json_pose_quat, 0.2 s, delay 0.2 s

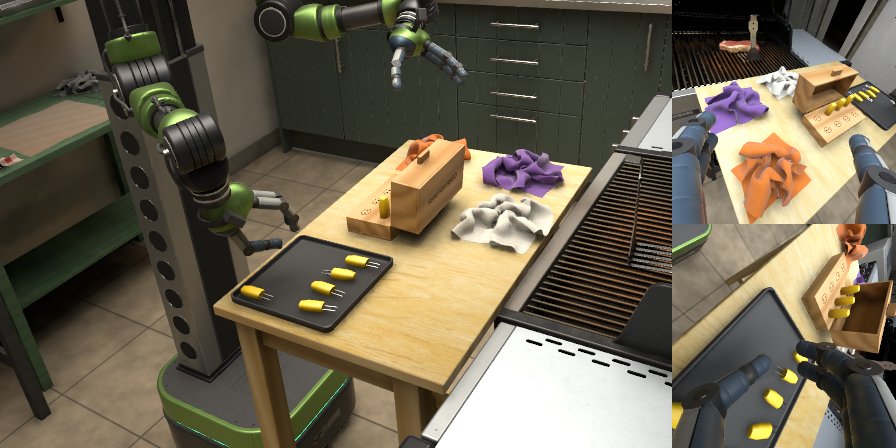R 515 -352 82, 32 65 -69, 41 56 72, 24, tips 0 -21 145, 12 20 147, -12 20 147. L 547 141 177, 67 -55 -50, -58 -81 12, 126, tips 0 75 145, 12 -74 147, -12 -74 147. Base. Camera 1203 -1117 687, -52 69 -51, 83 54 -11
{"right": {"position": [0.515, -0.352, 0.082], "rotation": [0.066, 0.262, 0.881, 0.389], "gripper": 0.024, "thumb": [0.000, -0.021, 0.145], "index": [0.012, 0.020, 0.147], "middle": [-0.012, 0.020, 0.147]}, "left": {"position": [0.547, 0.141, 0.177], "rotation": [0.201, 0.833, -0.238, 0.457], "gripper": 0.126, "thumb": [0.000, 0.075, 0.145], "index": [0.012, -0.074, 0.147], "middle": [-0.012, -0.074, 0.147]}, "base": [0.000, 0.000, 0.000]}

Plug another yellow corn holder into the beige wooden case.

{"right": {"position": [0.512, -0.398, 0.072], "rotation": [0.051, 0.168, 0.952, 0.251], "middle": [-0.012, 0.019, 0.147]}, "left": {"rotation": [0.201, 0.834, -0.238, 0.456]}}
